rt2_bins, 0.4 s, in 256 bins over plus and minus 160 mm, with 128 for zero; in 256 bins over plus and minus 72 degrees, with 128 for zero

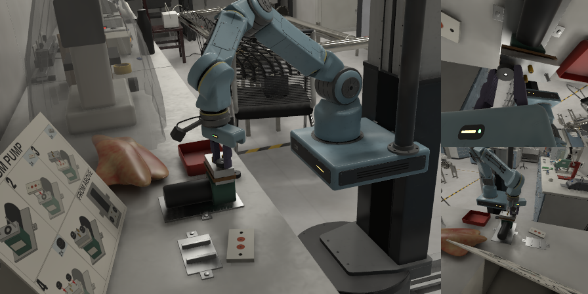R 543 341 121, 0 -1 -100, 44 -90 1, 28. Camera 754 1292 570, -21 -89 -40, -96 26 -8

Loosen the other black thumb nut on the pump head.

0 128 128 128 129 128 129 113
